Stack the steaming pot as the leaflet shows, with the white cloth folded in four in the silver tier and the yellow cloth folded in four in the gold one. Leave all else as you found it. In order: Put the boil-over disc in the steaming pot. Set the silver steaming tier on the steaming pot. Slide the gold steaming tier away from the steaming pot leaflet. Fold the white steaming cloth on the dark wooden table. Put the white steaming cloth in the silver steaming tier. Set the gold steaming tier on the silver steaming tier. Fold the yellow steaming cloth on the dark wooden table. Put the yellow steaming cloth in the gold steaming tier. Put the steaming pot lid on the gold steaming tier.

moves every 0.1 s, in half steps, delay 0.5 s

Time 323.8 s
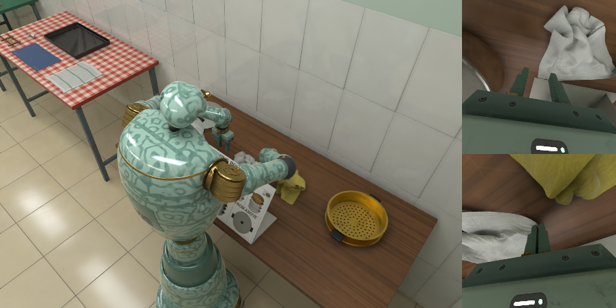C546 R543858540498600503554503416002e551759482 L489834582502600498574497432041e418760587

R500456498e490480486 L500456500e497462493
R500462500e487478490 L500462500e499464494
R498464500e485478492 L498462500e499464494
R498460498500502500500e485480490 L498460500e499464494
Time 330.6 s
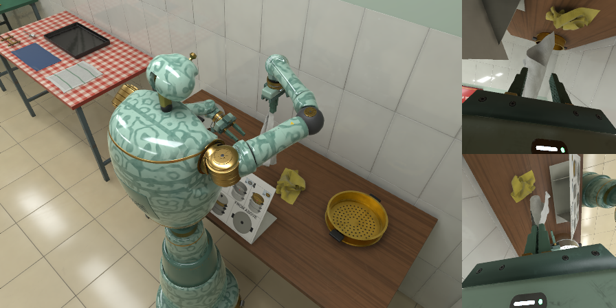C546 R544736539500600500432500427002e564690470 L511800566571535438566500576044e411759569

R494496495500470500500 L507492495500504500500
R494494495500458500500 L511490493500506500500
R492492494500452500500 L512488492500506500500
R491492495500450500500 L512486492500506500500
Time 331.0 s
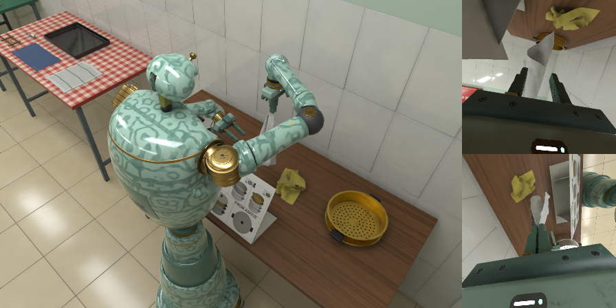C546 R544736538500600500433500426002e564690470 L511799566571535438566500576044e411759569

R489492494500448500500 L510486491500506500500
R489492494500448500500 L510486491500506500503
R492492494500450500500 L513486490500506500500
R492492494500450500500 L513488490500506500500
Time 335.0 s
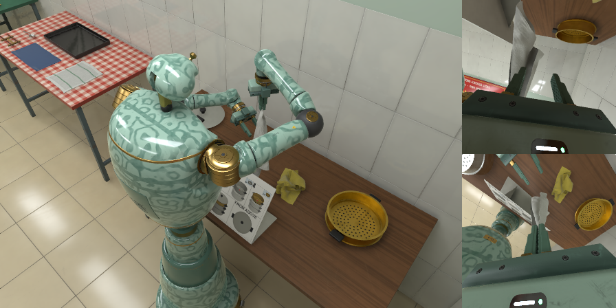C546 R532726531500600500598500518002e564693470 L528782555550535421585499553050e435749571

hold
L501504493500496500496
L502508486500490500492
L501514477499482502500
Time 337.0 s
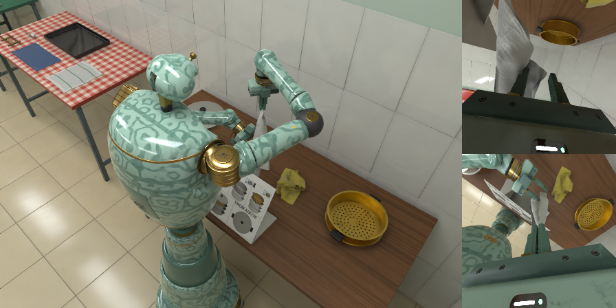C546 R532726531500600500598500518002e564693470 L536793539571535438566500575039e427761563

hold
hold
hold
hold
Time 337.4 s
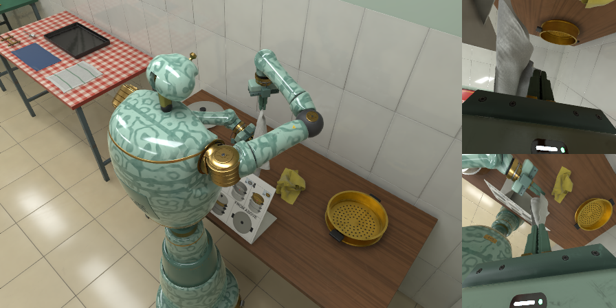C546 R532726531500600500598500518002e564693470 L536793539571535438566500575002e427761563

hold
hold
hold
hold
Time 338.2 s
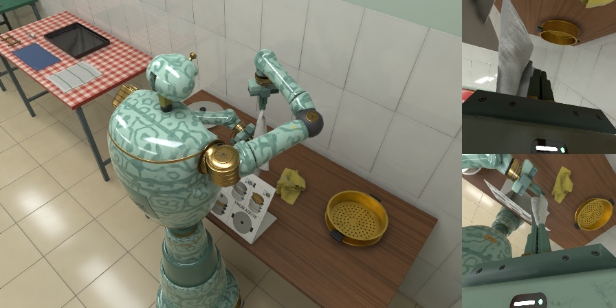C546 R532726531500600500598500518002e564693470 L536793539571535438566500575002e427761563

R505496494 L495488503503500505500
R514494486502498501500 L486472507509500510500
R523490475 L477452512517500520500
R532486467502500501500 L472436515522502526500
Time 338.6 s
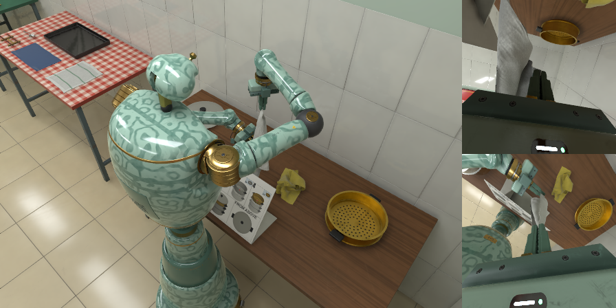C546 R532726531500600500598500518002e564693470 L536793539571535438566500575002e427761563

R538482464503500503500 L466426519527504530500
R540484461502498504500e518486447 L462422521529504534500
R540484461e515482447 L459418521529502534500
R536484463502498501500 L461418519529502534500
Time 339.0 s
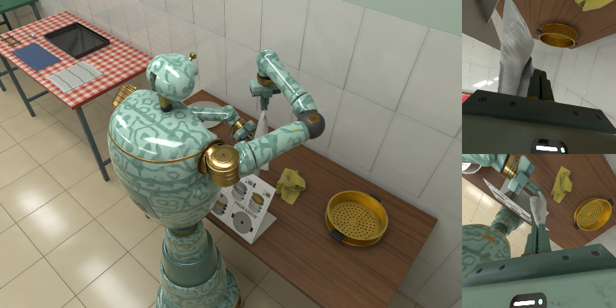C546 R534726529500600501598500519002e565693468 L534789540569542441566500575002e425758567

R534490466503498503500 L465416517529504534500
R533494470 L470412511529504534500
R529500475502500501500 L475412505527502533500
R525502479503500503500 L476410504528502531500
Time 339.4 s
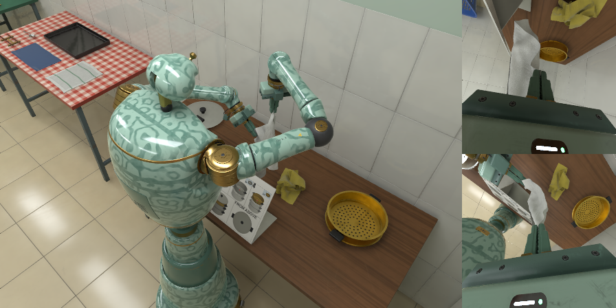C546 R542722521497600502598502520002e569691458 L527773545555568452566500575002e425739582

R524504481 L476406504528504531500
R522504479502498501500 L475406502527504533500
R519504477502498501500 L474408500526502532500
R512504473502498504500 L471414494524502528500
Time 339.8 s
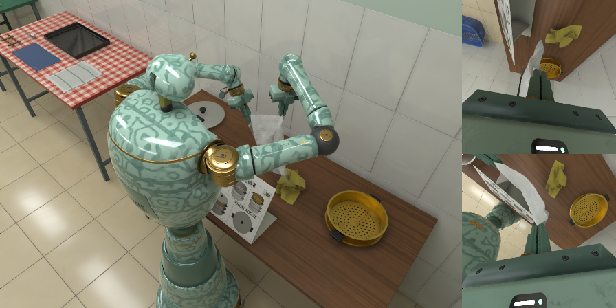C546 R550720514496600504598503521002e572691448 L519754548536588468567500575002e430716588

R494500464 L461432478519502521500
R473496451 L452454460513502513500
R454494443 L444474446506502508500
R445494441 L442486441
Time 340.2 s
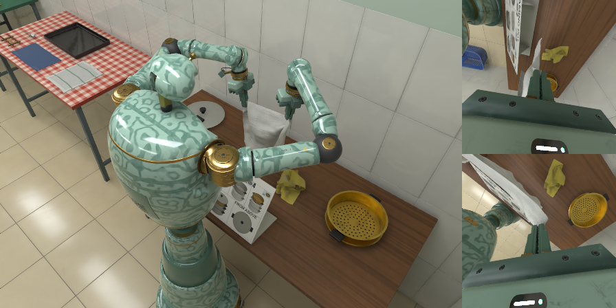C546 R555721509494600506598505522002e573694442 L514734549514598488568500574002e439691585

R456494453500500500500 L456494453499500502500
R473496470 L472496469
R487498487 L486498486
R495500496
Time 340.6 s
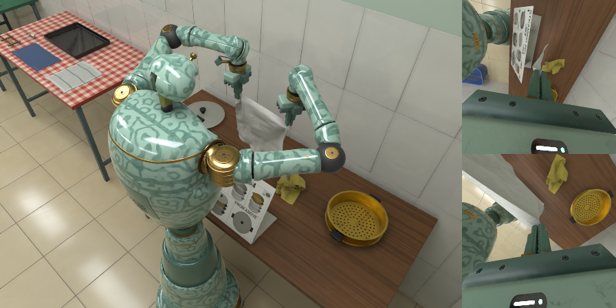C546 R552722500492599507597506522002e574695434 L505722544501600500568499573002e442673578

hold
hold
hold
hold
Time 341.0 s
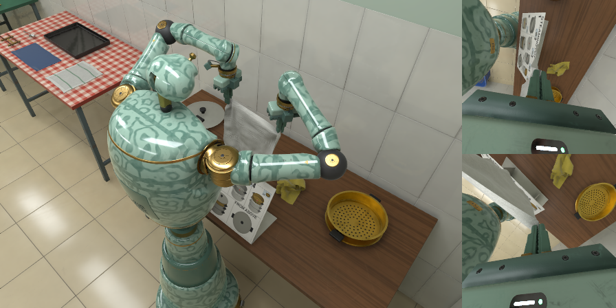C546 R544721492493599507597505522002e573693426 L497720535500600501568499573002e439668577

hold
B499499500
B498496500
B497492500
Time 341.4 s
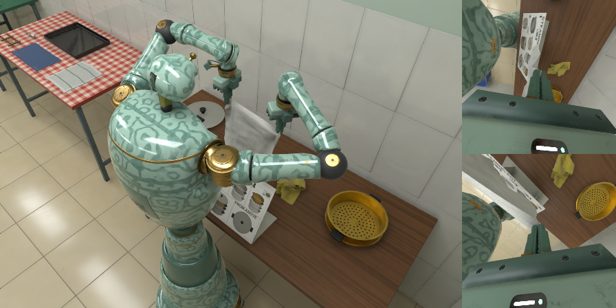C546 R544721491493599507597506522002e573693425 L497720535500600500568500573002e439667577

B496488500
B495485500
B494482500
B492478500
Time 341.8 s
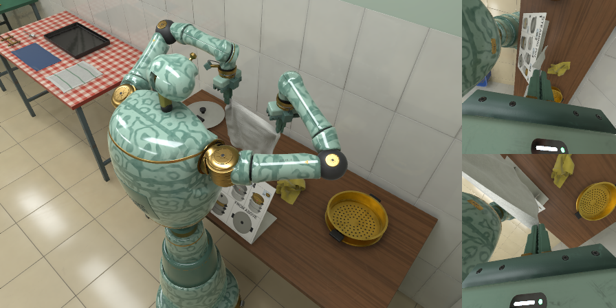C546 R544721491493599507597506522002e573693425 L497720534500600500568500573002e439667577

B491475500
B490473500
B489470500
B488467500
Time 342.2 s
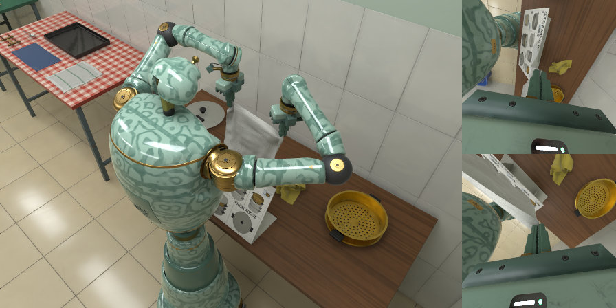C546 R546721486493599507597506522002e575693421 L499720530500600500568500573002e441668572

B488466500
B487464499
B486461499
B485460500
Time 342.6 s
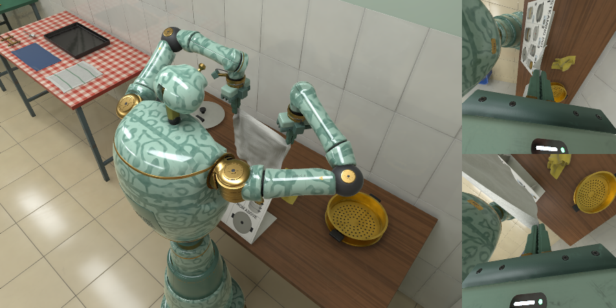C546 R552721475493599507597506522002e581693411 L505720518500600500568500573002e446668562

B485459500
B485458500
B484457500
B484457500
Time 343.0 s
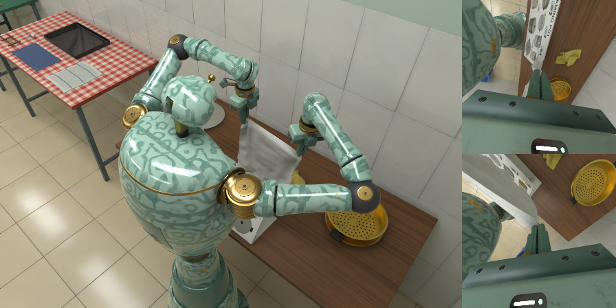C546 R560721460493599507597506522002e588693396 L513720503500600500568500573002e454668548

B485458499
B485458499
B485459500
B485460500
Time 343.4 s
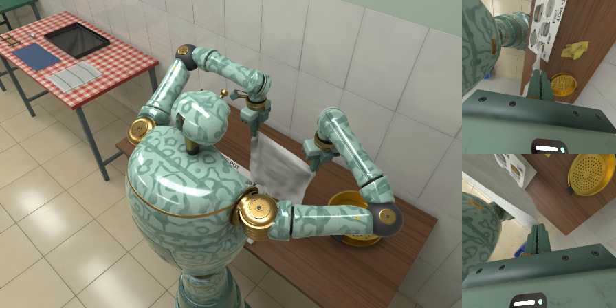C546 R568721444493599507597506522002e597693379 L521720488500600500568500573002e463667530

B486461500
B487462500
B487463500
B487466500
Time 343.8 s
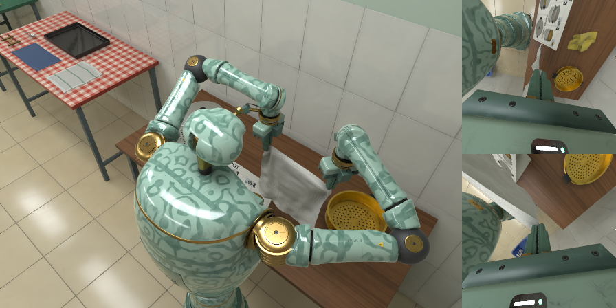C546 R579721424493599507597506522002e607693360 L532720467500600500568500573002e473667512

B488468500
B490471500
B491473500
B491477499
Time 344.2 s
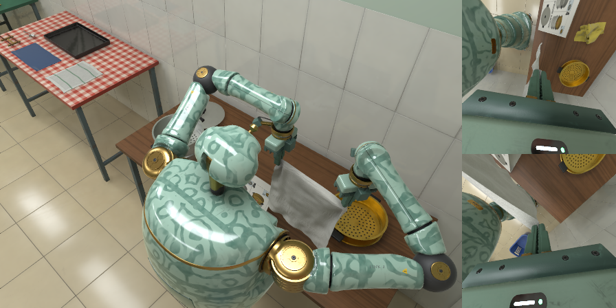C546 R587721408493599507597506522002e615693344 L540720451500600500568500573002e481667496

B492480499
B494483500
B495486500
L499500502 B496490500
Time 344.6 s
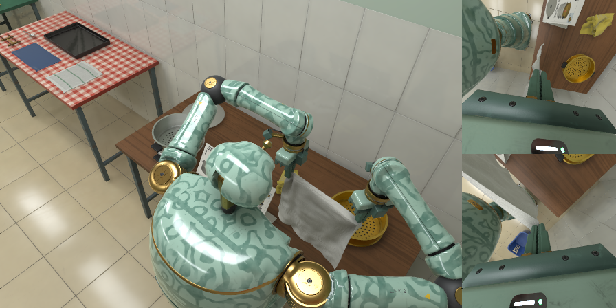C546 R593721396493599507597506522002e622693330 L546720439500600500568500573002e488667482

B498493500
hold
hold
hold
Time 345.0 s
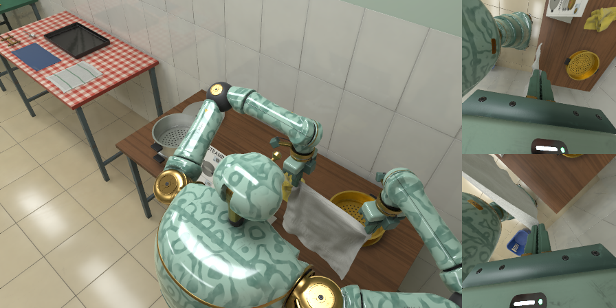C546 R598721386493599507597506522002e627693321 L551720430500600500568500573002e493667473

hold
hold
hold
hold
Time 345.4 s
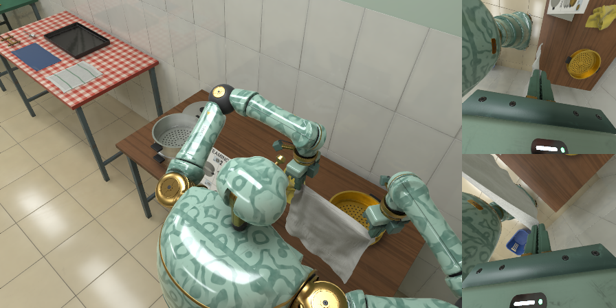C546 R600721384492599507597506522002e628693318 L553720427500600500568500573002e495667470

hold
hold
hold
R498502499 L498502499
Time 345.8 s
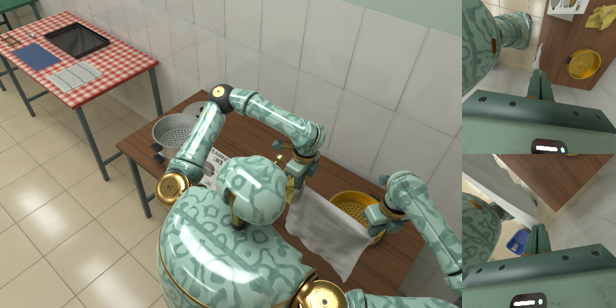C546 R599721384493599507597506522002e628693318 L552720428500600500568500573002e495667470

R500512500e500512500 L500512500e498506499
R500522500e502524501 L500522500e498514499
R500530500e502532501 L500530500e498524499
R500538500e502540501 L500538500e500532500
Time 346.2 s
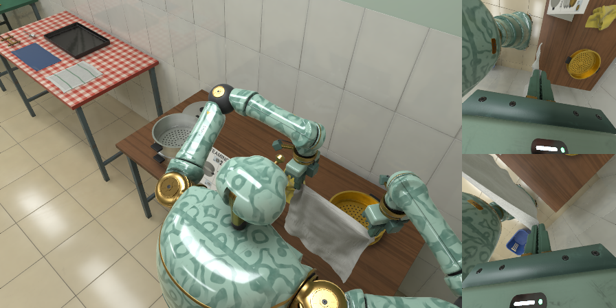C546 R599721384493599507597506522002e628693318 L552720428500600500568500573002e495667470

R500548500e504546501 L500548500e502540501
R500552500e504550501 L500552500e502542504
R500550500e504548501 L500548500e502542504
R500546500e504546501 L499546502e502542504
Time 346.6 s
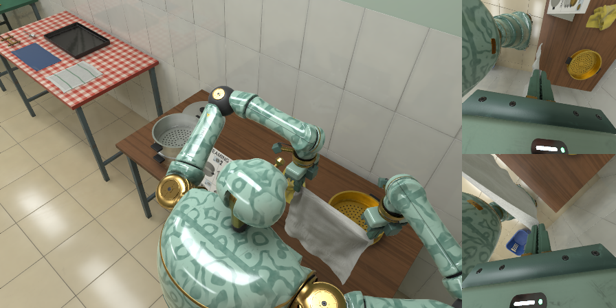C546 R600725384493599507597506522002e629696318 L553724428500600500568500573002e495669470

R498542499e503544503 L497544500e502540504
R498540499e504542501 L498540499e503538503
R500542500e506542502 L500540500e505538504
R500540500e505540504 L500538500e505538504
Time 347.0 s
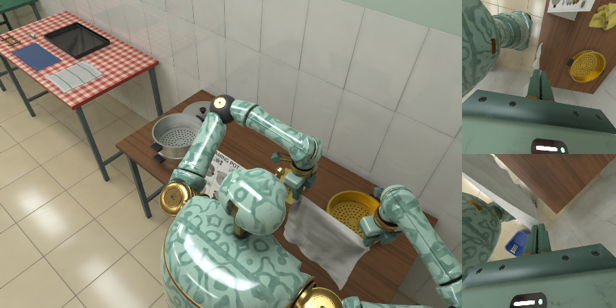C546 R600736384493599507597506522002e629706319 L553735428500600500568500573002e495678471

R500538500e505540504 L500538500e505538504
R500540500499500502500e506542502 L498542499e505538504
R500542500e506542502 L498542499e503538505
R498540499e506542502 L500540500499500502500e503538505
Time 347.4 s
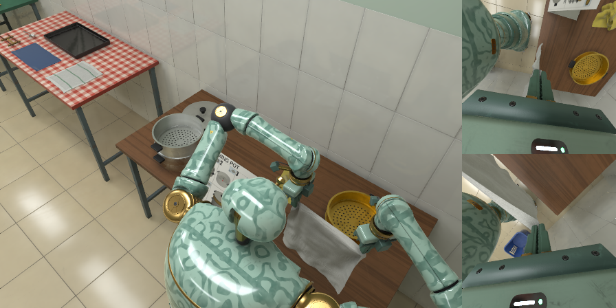C546 R600746384493599507597506522002e630716319 L553745428500600500568500573002e496687471

R498540499e506542502 L500538500e505538507
R500534500e506536502 L500534500e503534505
R498538499e506540502 L498538499e503536505
R498544499e507546504 L498544499e505540507
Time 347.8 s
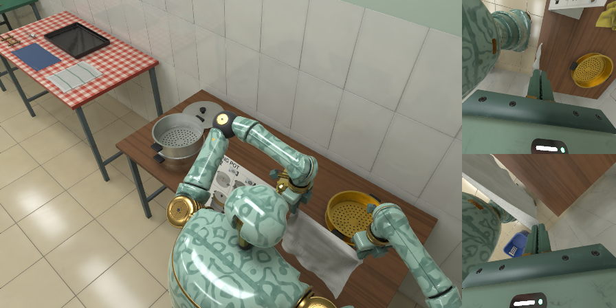C546 R600755384492599506597506521002e631725320 L553755428500600500568500573002e497695473

R500542500e507544504 L500542500e505538507
R498540499e507538501 L498540499e505536507
R498534499e506530499 L497534497e503534505
R498524499e504524501 L498524499501500498500e502528504
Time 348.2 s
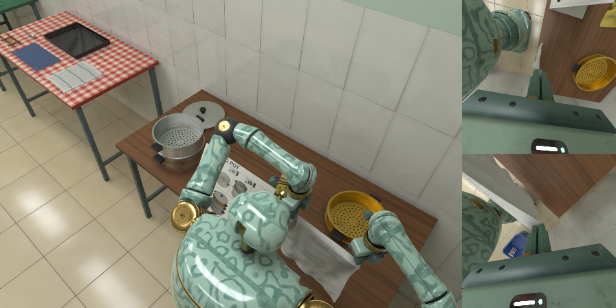C546 R600764384492599506597506522002e633734320 L553763428499600500568501573002e498703474

R498514499501500498500e503516500 L498516499e500516503
hold
R497500497 L497500497
hold
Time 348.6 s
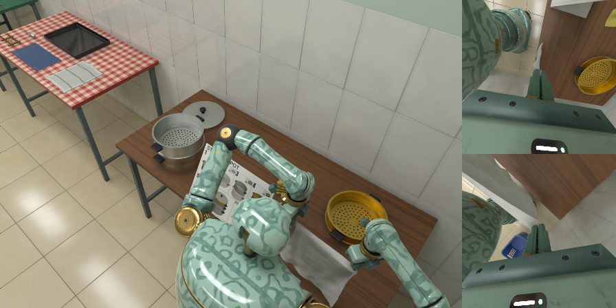C546 R600773384492599506597506521002e634744321 L553773428499600499568501573002e499712475

hold
hold
hold
hold
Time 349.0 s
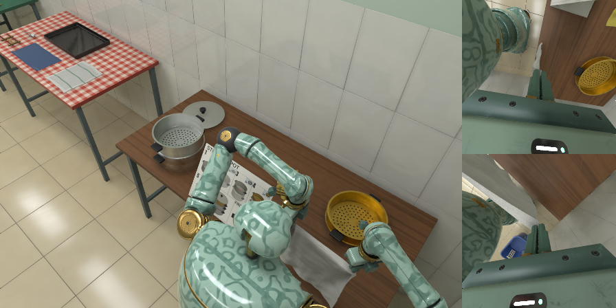C546 R600776384493599507598506521002e635747321 L553775427500600500568500573002e499716475

E499501
E486509
E464521
E446531
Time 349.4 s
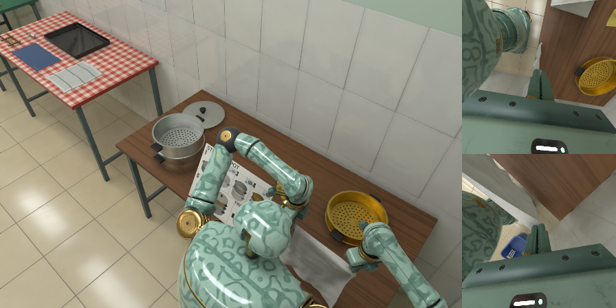C546 R600776384493599507598506521002e635747321 L553775427500600500568500573002e499716475

E448530
hold
hold
hold
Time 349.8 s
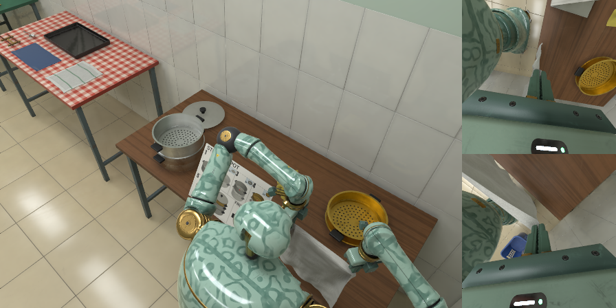C546 R600776384493599507598506521002e635747321 L552775427500600500568500573002e499716475

hold
hold
hold
hold
